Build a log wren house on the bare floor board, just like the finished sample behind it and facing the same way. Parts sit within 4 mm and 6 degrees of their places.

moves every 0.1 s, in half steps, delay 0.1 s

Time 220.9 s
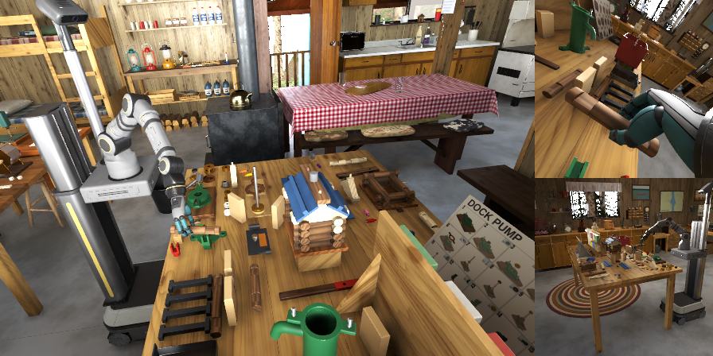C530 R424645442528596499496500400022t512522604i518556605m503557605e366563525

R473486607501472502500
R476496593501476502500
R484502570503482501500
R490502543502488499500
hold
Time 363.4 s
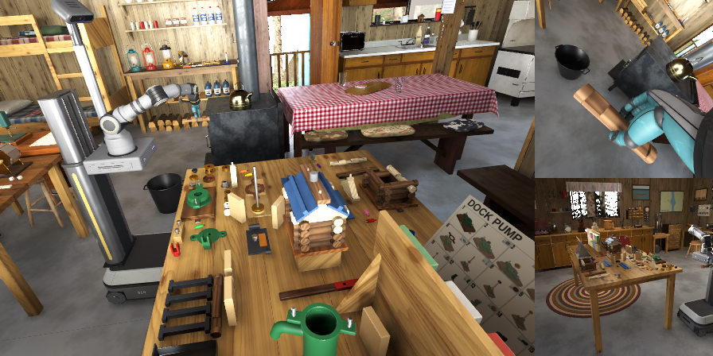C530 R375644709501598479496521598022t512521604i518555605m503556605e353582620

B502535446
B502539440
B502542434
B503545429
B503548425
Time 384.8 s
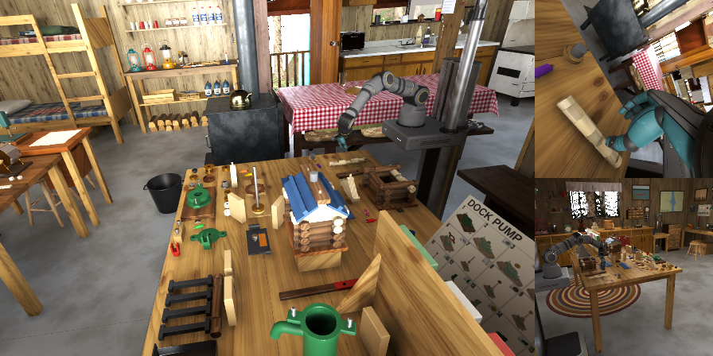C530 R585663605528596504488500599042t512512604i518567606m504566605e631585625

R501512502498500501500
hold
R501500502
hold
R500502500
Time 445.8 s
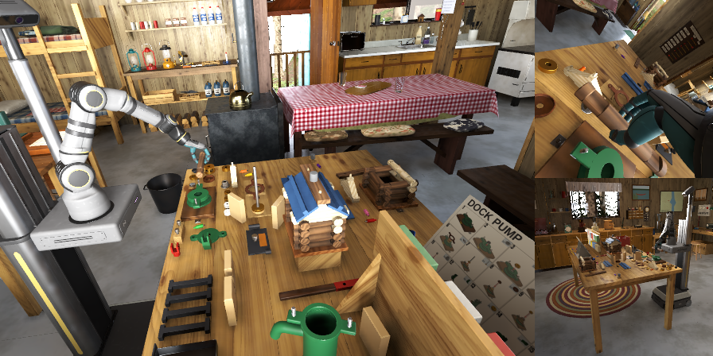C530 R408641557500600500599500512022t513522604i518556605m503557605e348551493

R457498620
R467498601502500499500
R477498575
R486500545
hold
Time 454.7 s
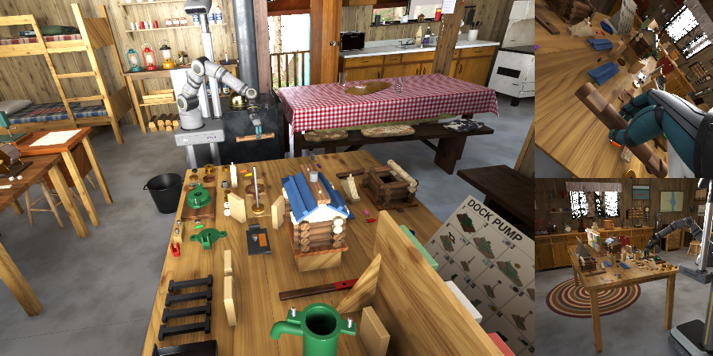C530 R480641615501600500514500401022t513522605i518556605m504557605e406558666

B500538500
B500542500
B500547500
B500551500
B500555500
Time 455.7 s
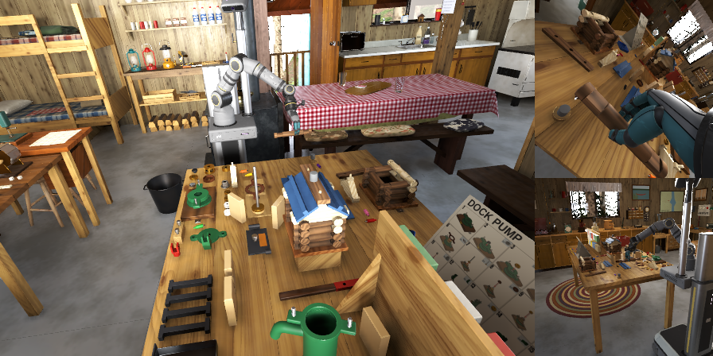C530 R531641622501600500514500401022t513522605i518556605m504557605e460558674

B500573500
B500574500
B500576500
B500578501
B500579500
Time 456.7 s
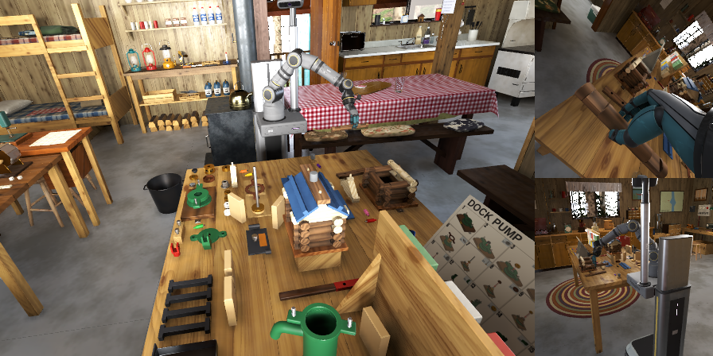C530 R614641634500600500514500401022t513522604i518556605m504557605e538558685

B500579500
B500577501
B500576500
B500574500
B500572500
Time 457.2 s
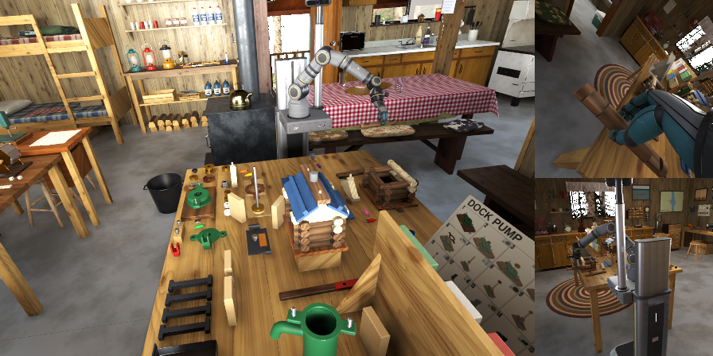C530 R649641639500600500514500401022t513522604i518556605m504557605e577558691

B500570501
B500567500
B500564500
B500561500
B500558500
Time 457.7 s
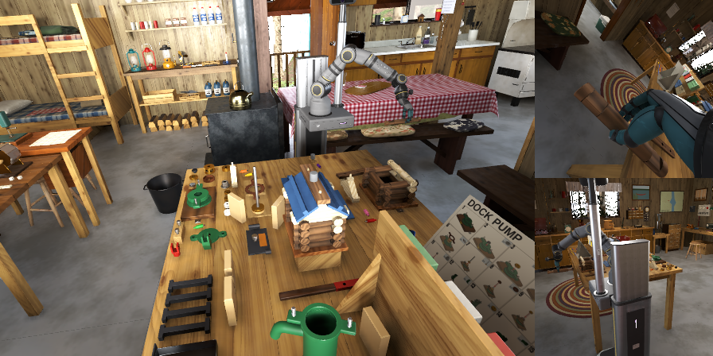C530 R686641645500600500514500401022t513522604i518556605m504557605e611558695

B500554500
B500549500
B500545500
B500541500
B500537500
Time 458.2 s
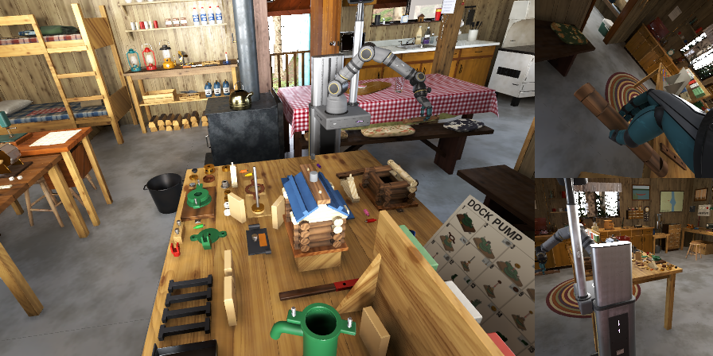C530 R707641648500600500514500401022t513522604i518556605m504557605e635558699

B500532501
B500527501
B500522500
B500517500
B500512500
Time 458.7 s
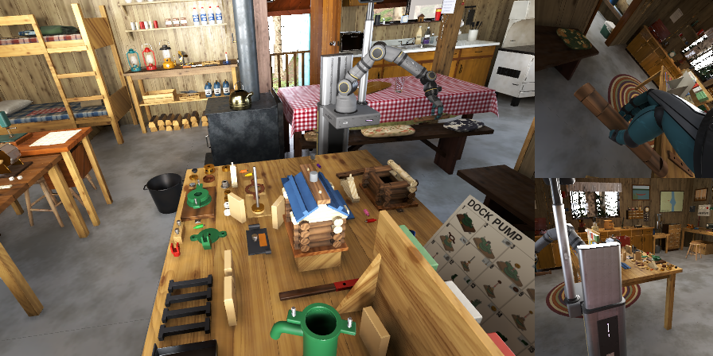C530 R720641650500600500514500401022t513522604i518556605m504557605e648558701

B500507500
B500504499
B500504495
B500507489
B500511481
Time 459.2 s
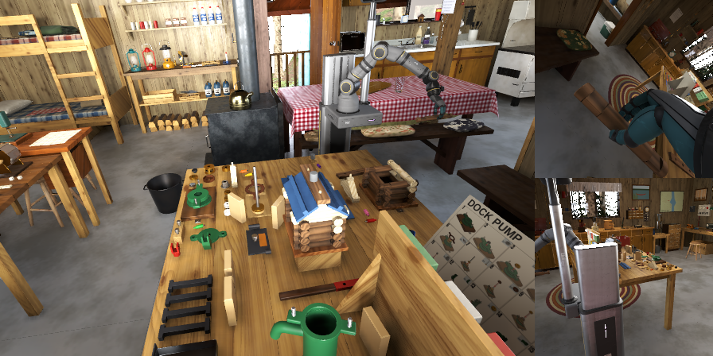C530 R722641648500600500512500401022t513522604i518556605m504557605e651558701

B500516474
B501521467
B501525460
B501529454
B501533448
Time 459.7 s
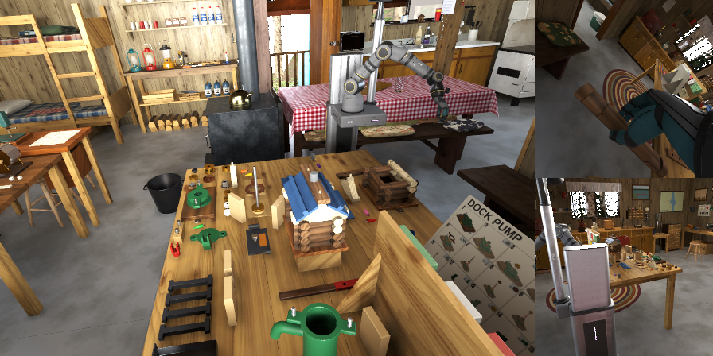C530 R721641637501600500501500400022t513522604i518556605m504557605e657558698

B502537442
B503541436
B503544432
B503547427
B503549423
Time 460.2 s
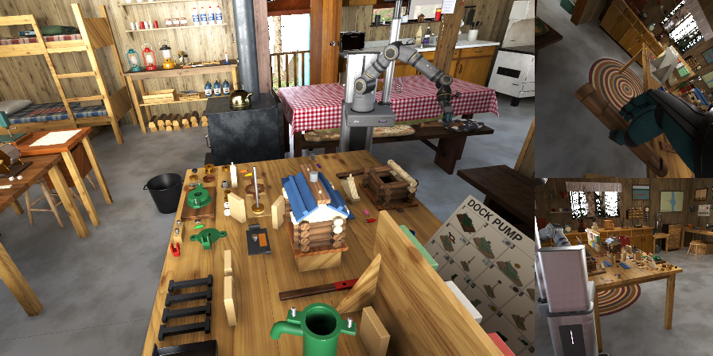C530 R716641616500600500478500402022t513522604i518556605m504557605e667558689

B504551419
R497500499t502514496 B504553416
B504554414
B504556412
B505557411
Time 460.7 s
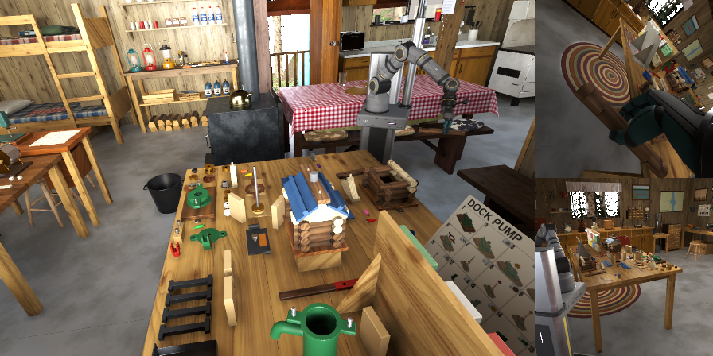C530 R700641589500600500447500415022t513522604i518556605m504557605e677558676

B505557410
B505557410
B504557410
B504556411
B505555413
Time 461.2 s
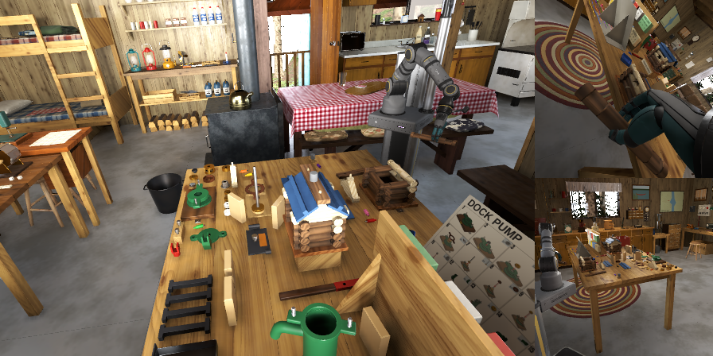C530 R678641569500600500423500436022t513522604i518556605m504557605e683558659

B505554415
B504552418
B503550421
B503548425
B503545429
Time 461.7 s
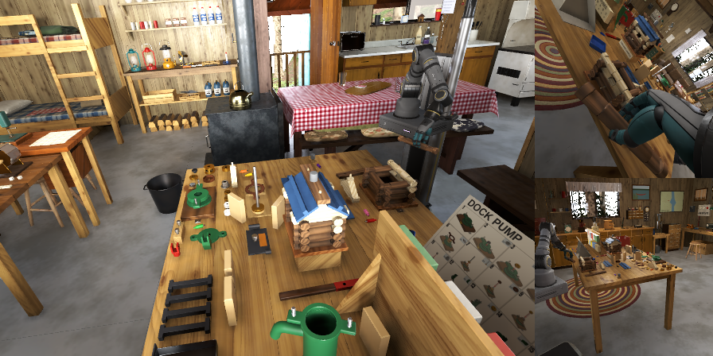C530 R655641559500600500409500458022t513522604i518556605m504557605e683558642

B503542434
B502538439
B502535445
B501531451
B501527457
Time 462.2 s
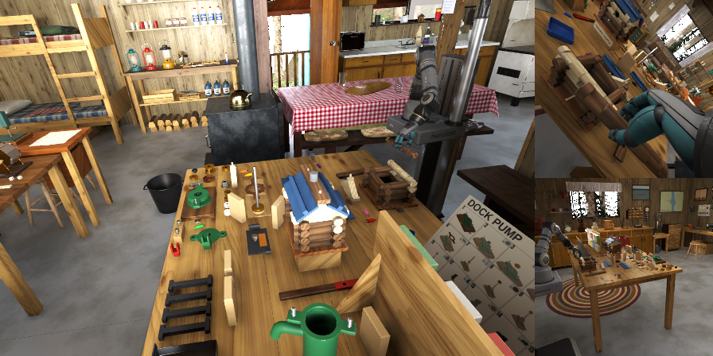C530 R634641554500600500402500479022t513522604i518556605m504557605e681558631

B501523464
B501519471
B500514478
B500510484
hold
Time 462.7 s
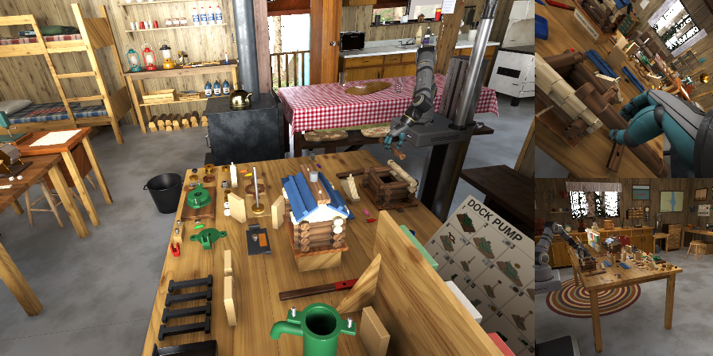C530 R626641554500600500401500487022t513522604i518556605m504557605e679558626

hold
hold
hold
hold
B501501500
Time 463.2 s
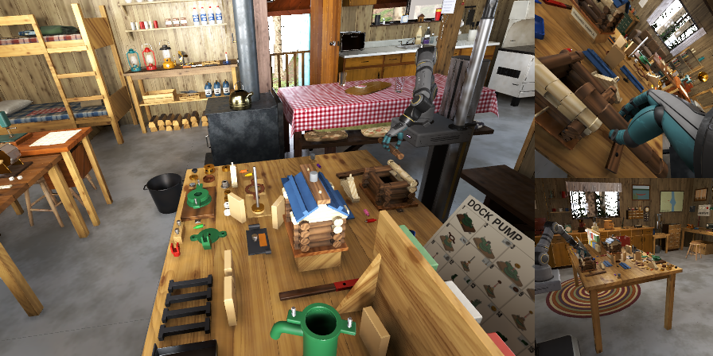C530 R626641554500600500401500487022t513522604i518556605m504557605e678558625

B507508499
B517520499
B527531498
B533538498
B534539498
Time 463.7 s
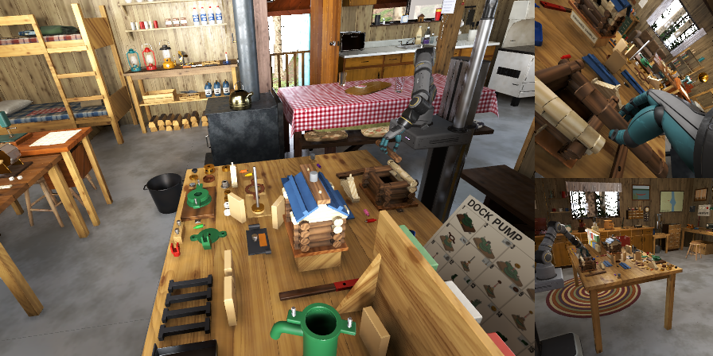C530 R615641540500600500401500488022t513522604i518556605m504557605e670558613

B529534498
B520523498
hold
Rt500514496
hold
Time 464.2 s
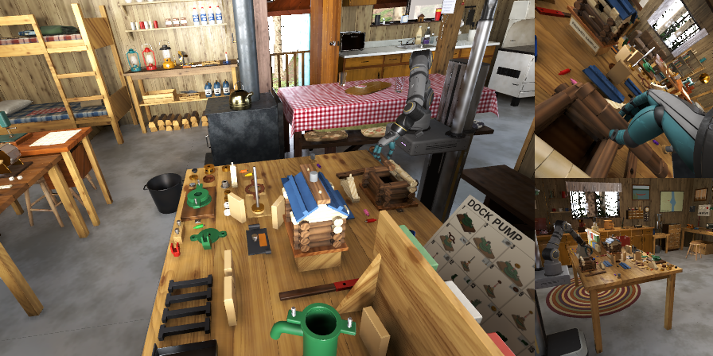C530 R609641533500600499401500488022t513522604i518556605m504557605e663558603

hold
hold
hold
hold
R492500486
R485502469502498499500
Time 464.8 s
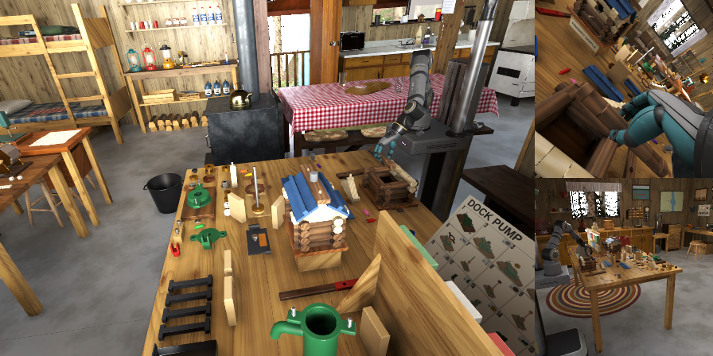C530 R609641532500600500401500488022t512522604i518556605m504557605e663558602

R476506449503498501500
R472510438
R473520440503498501500
R477528451
R485534469
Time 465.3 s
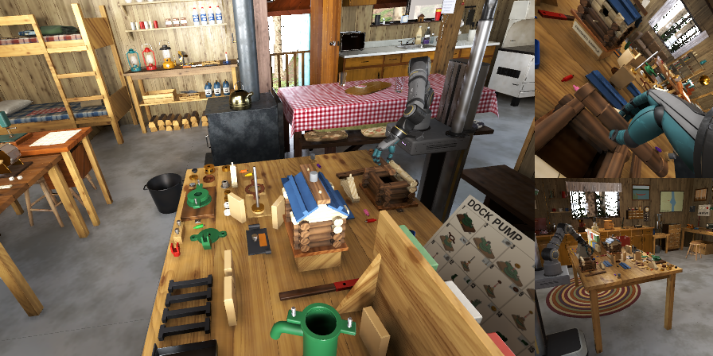C530 R605644521500600502401500487022t512522604i518556605m504557605e658567594

R493532483
R498522494
hold
R499504503
hold
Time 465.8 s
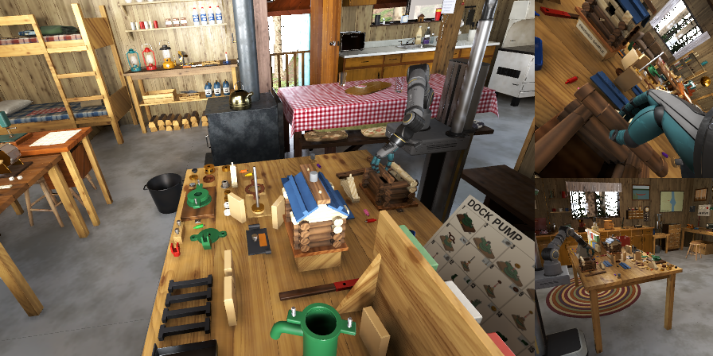C530 R604648519500600502401500487022t512522604i518556605m504557605e657571592

hold
hold
R499508503
R499518503
R500526504
R500526504499500503500
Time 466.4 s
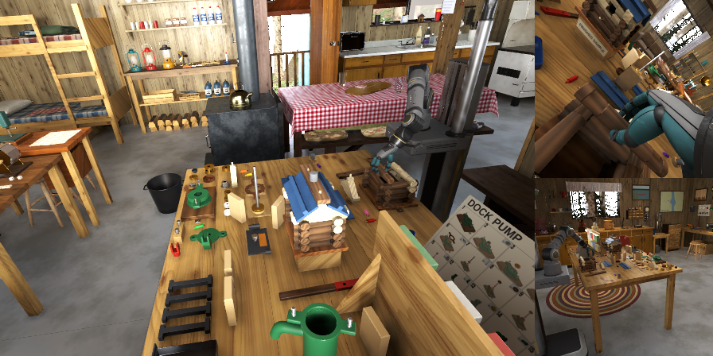C530 R604650519500600502401500487022t512522604i518556605m504557605e657572591

R500524504
R501520502
R501518502
R500514500
R499510503
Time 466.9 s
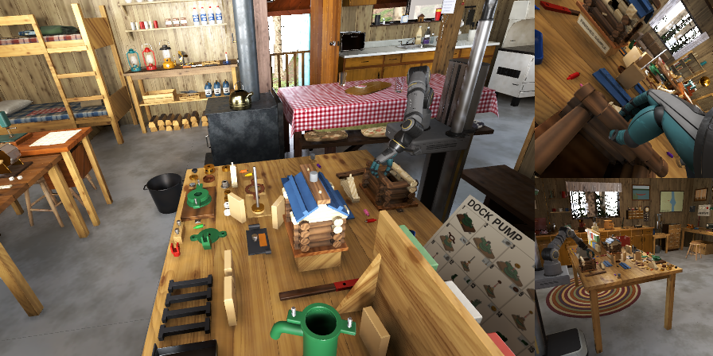C530 R604655519499600501401499487022t512522604i518556605m504557605e657573590

R498506501
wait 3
Rt501507499i500495499m500498500
Rt501500500i500500501m500500501
Rt500499500i500501500m500501500
Rt500499500i500502500m500502500
Rt500498499i500502499m500502499
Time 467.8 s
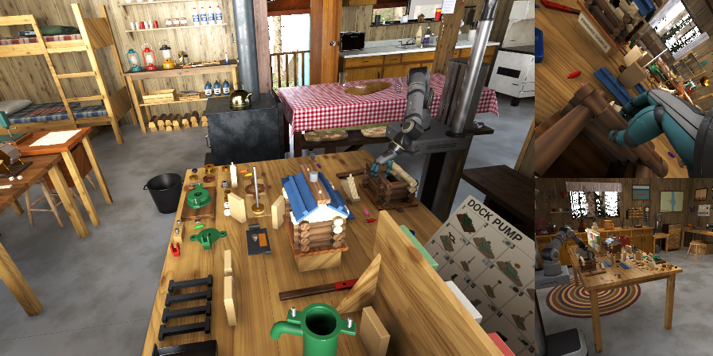C530 R604656519499600501401499487025t513520605i518558606m504558605e657573590

Rt500497500i500503500m500503500
Rt500491500i500508500m500508500
Rt500491500i500509500m500509500
hold
hold
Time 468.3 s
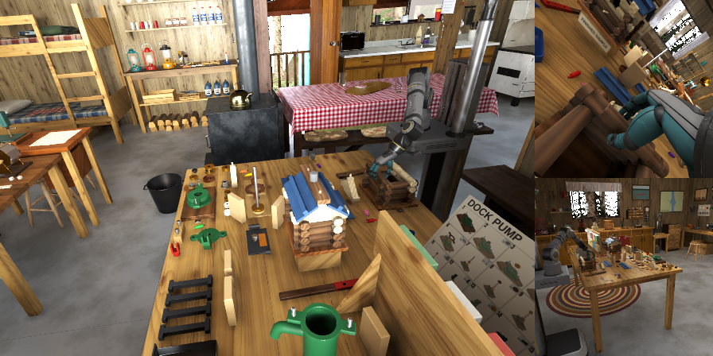C530 R604656519499600501401499487042t512512604i518566605m504567605e657573590

hold
hold
R499488503
R497466503
R481452512
R453452528499500498500
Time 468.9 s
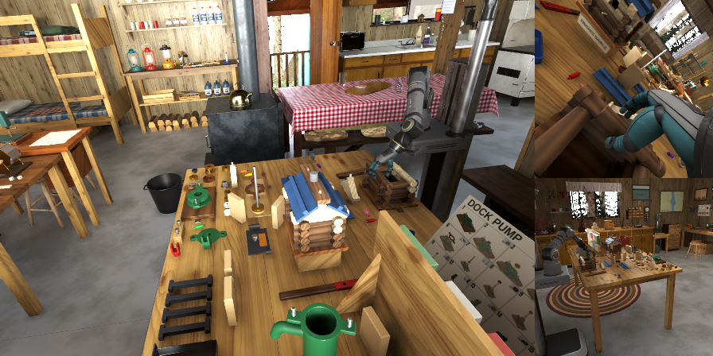C530 R603651520499600501401499487046t512510604i518568605m504569605e657572591

R422470546
R399496560
R392514563499502498500
R399524558
R414524549
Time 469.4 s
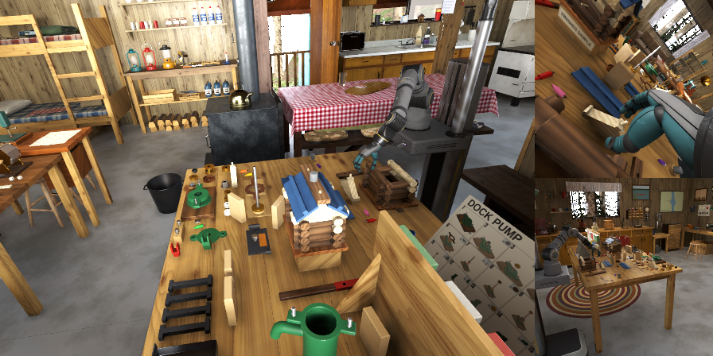C530 R586651529500600501401500488046t512510604i518568605m504569605e650572596

R434520539497500499500
R455514528
R475508517
hold
hold
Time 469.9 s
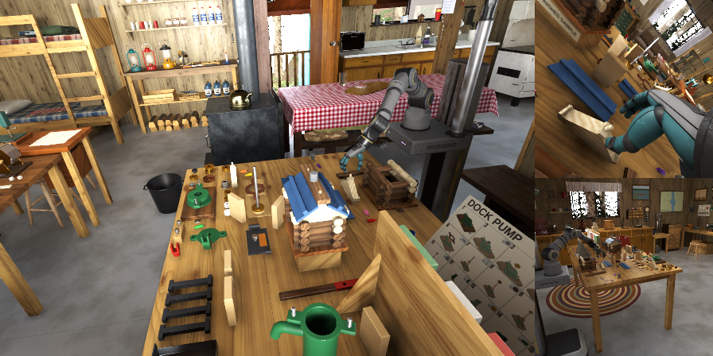C530 R577654534501600500401501488046t512510604i518568605m504569605e646575598

hold
hold
hold
hold
R500498500
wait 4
R500518500
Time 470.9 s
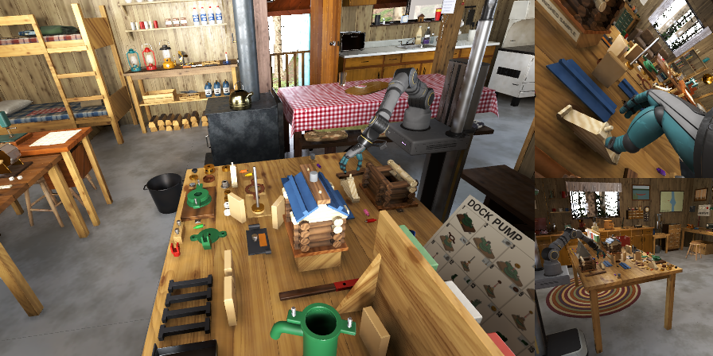C530 R577654534500600500401500488046t512510604i518568605m504569605e646575598

R498540501
R498562501
R498570501
R499566503
R500554500500500500500
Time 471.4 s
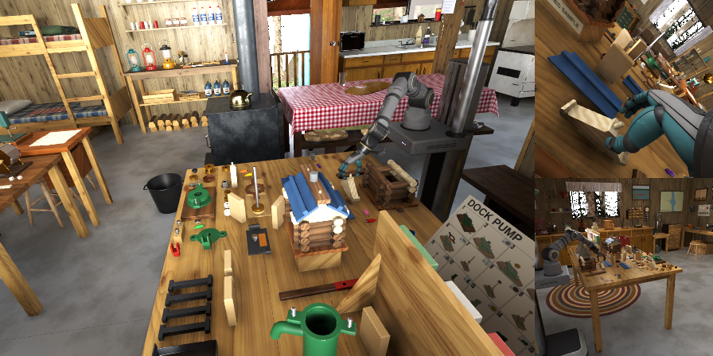C530 R577664534501600500401501488046t512510604i518568605m504569605e645580595

R501534502
hold
R501506502
hold
hold
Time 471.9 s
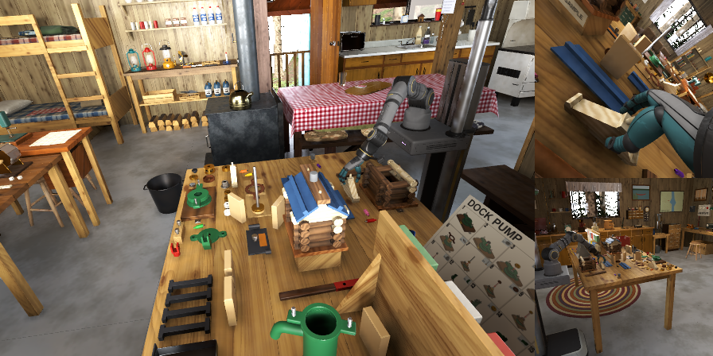C530 R577669534501600500401501488046t512510604i518568605m504569605e645582594

hold
Rt500506500i500495500m500496500
hold
Ri500495500m500496500
Rt500504500i500495500m500496500
Rt500504500i500495500m500496500
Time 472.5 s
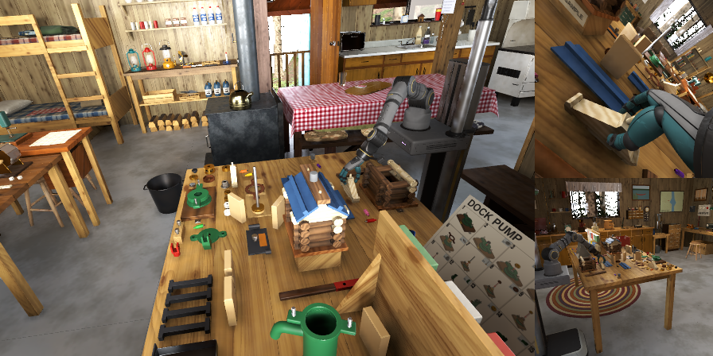C530 R577669534501600500401501488035t513516604i518563605m504564605e645583594

Ri500496500m500496500
Rt500503500i500496500m499496500
Rt500504500i500496500m499496500
Ri500496500m500496500
Rt500504500i500501500m500496500
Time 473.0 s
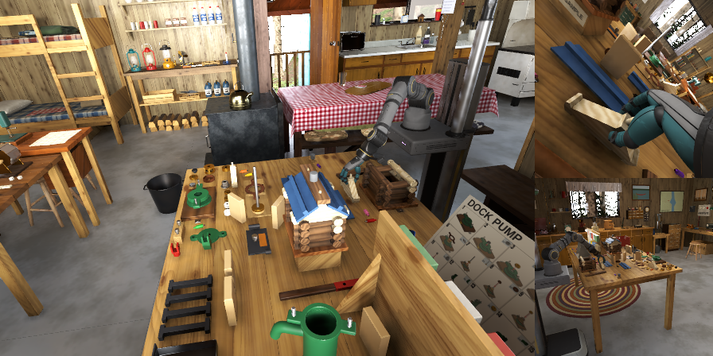C530 R577669534500600500401500488025t513520605i518557605m503557605e645582594

Rt500499500i500501500m500496500
Rt500504499i500496499m500499500
Rt501512497i500491498m500497499
Rt502520494i500487496m500496498
R499488503t502520494i499487496m500494498
R499466503t502520494e497484512
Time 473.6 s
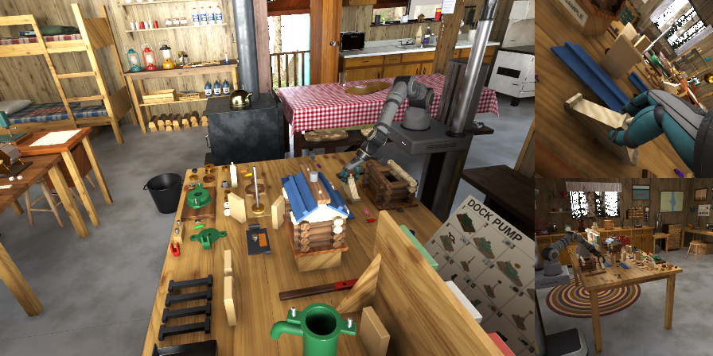C530 R577669534501600500401501488022t513522604i518556605m503557605e645582594

R499438503i499487496
R499412503m501494498
R501388502
R501368502
R506352498500494500500
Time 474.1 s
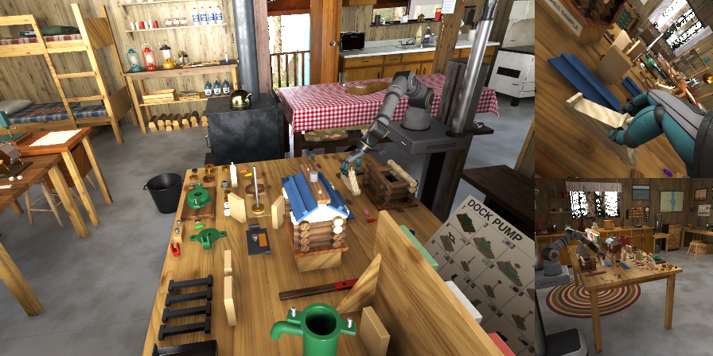C530 R577655534500600500401500488022t513522604i518556605m504557605e646575598

R516344491500482500500
R533360482500462500500
R552396469500442500500
R568436460500426500500
R575468456500418500500
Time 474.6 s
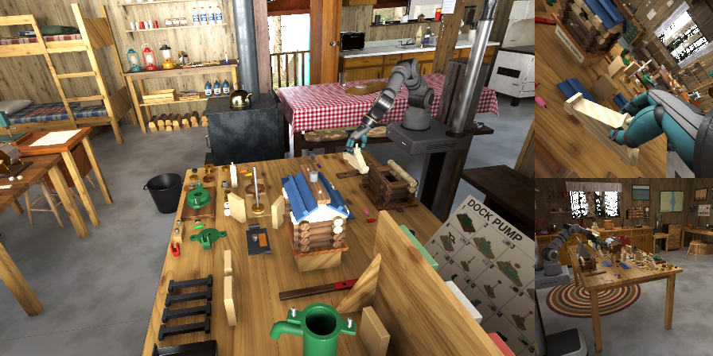C530 R584628530500600500407500463022t513522604i518556605m504557605e650564606

R576486455500416500500
R576494455500416500500
R576498455499414498500e467512529
R578498454499414498500e458524524
R576498455497414499500e453536518
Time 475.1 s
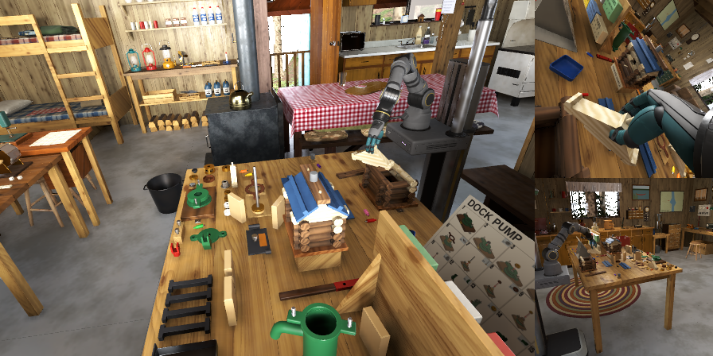C530 R599627520500600501443501418022t513522604i518556605m504557605e646564612

R576498455497416499500e454544509
R573500456497418499500
R567500459497424499500
R559508464499432498500
R550516470499442498500
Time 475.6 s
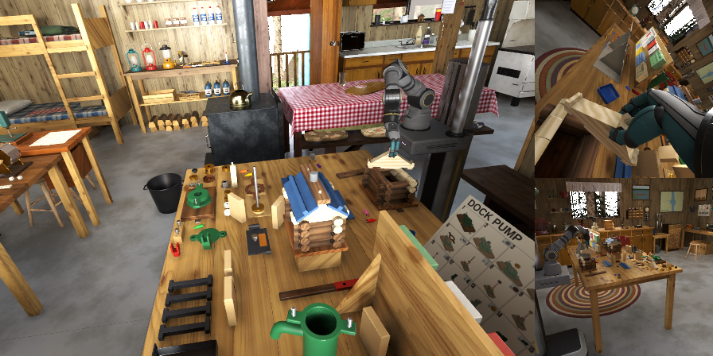C530 R613627511500600500493500400022t513522604i518556605m504557605e638573611

R539526479499456498500
R523534488
R513530495
R504520498498496501500
hold
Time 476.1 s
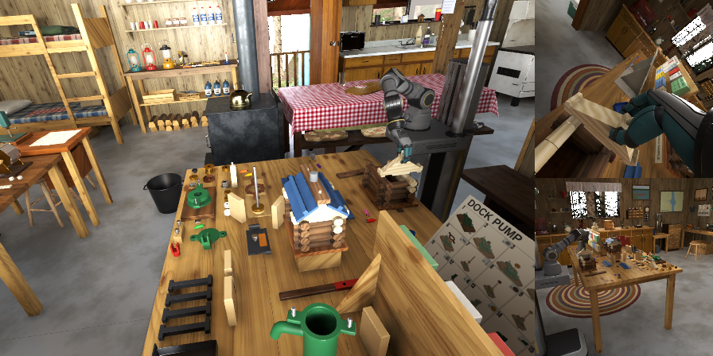C530 R618632508501600500512500401022t513522604i518556605m504557605e636579608

R501502502
hold
hold
R501508502502500499500
R501520502
R501528502503498501500
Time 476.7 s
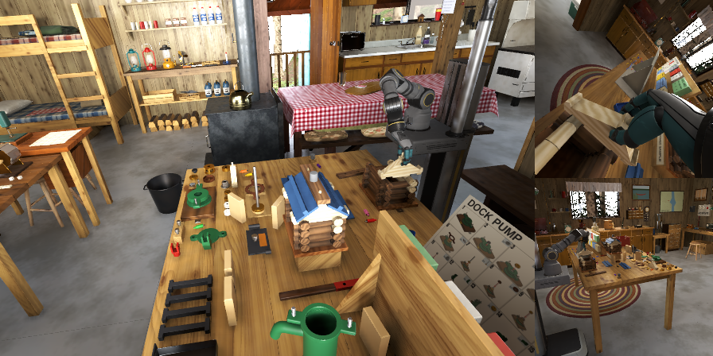C530 R618634508500600500512500401022t513522604i518556605m504557605e636579608

R501528502
R501526502
R501522502
R499518503
R499514503
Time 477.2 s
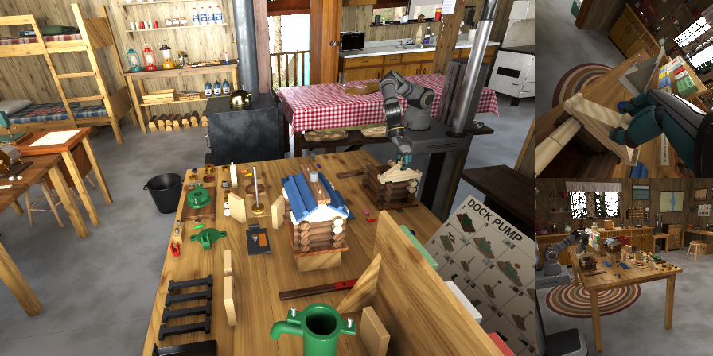C530 R618639508500600501513501401022t513522604i518556605m504557605e635581607

R499510503
hold
Rt502519494m500493497
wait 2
Rt501510498i500493499m500497499
Rt500501500i500501500m500500501
Rt500499500m500501500
R499502503t500499500i500502500m500502500
Rt500498500i500502500m500502500
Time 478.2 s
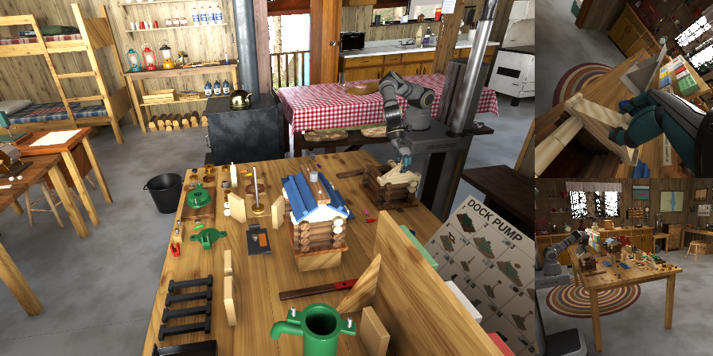C530 R618641508500600501513501401025t513520604i518558605m504558605e635581607

Rt500497500i500503500m500503500
Rt500491500i500508500m500508500
Rt500491500i500509500m500509500
hold
hold
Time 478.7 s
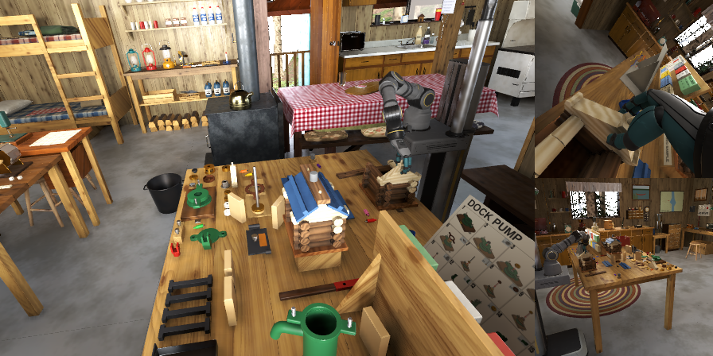C530 R618642508500600501513501401042t512512604i518566605m504566605e635581607

hold
hold
R501486502
R501464502
R499436503
R498412505500502500500
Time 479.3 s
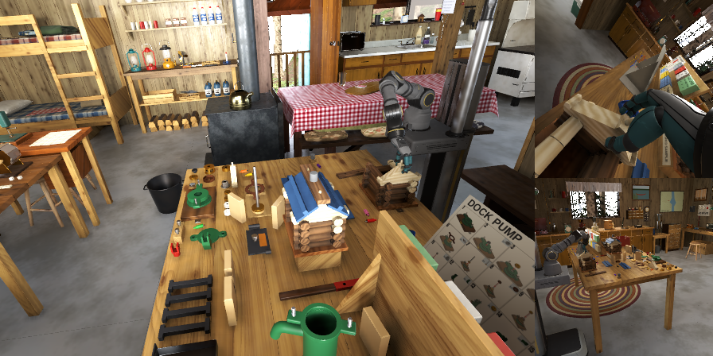C530 R618638508500600501513501401045t512510604i518568605m504568605e636580607

R496394521500508500500
R495382545500518500500
R490390580500534500500e530412581
R487416618500550500500
R477450646502562499500
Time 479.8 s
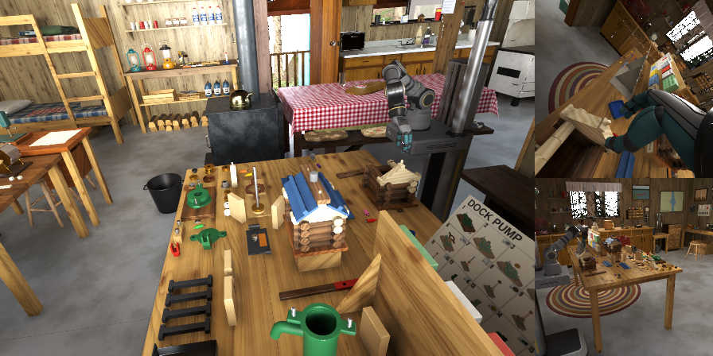C530 R617616520499600500494500400045t512510604i518568605m504568605e641566618

R466478662502572499500
R451496662502576499500
R431504655502580499500
R411504648502582499500
R395502638502582499500
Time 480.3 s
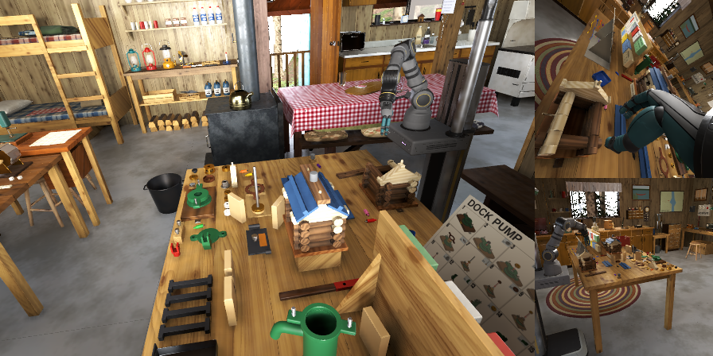C530 R607614548500600501450500413045t512510604i518568605m504568605e660549635

R387500634502580499500
R390500635502576499500
R397498641500570500500
R405498646500566500500
R412498652501564502500
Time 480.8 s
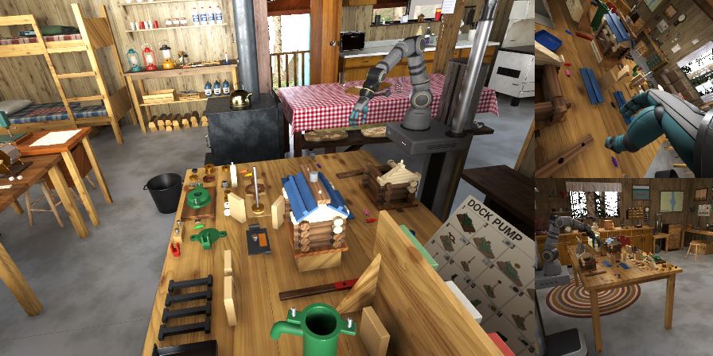C530 R585615577501600500412501452045t512510604i518568605m504568605e667546636

R420498655501562502500
R429500660501560502500
R438500663501560502500
R453498665503558501500
R465498669502556499500
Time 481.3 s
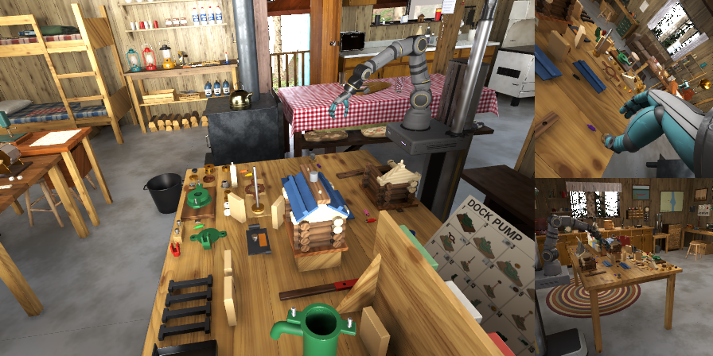C530 R572614609501600500400501491045t512510604i518568605m504568605e669546638

R474498669502554499500
R482498673500554500500
R488498672501554502500
R497498673501556502500
R508500673503556501500
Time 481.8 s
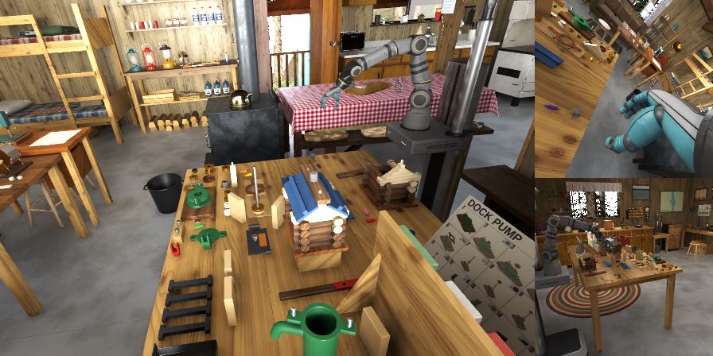C530 R570614642501600500404501528045t512510604i518568605m504568605e671545640

R518500671502558499500e505500522
R529500668502560499500
R539498666500562500500
R549498664502562499500
R556498663503564501500
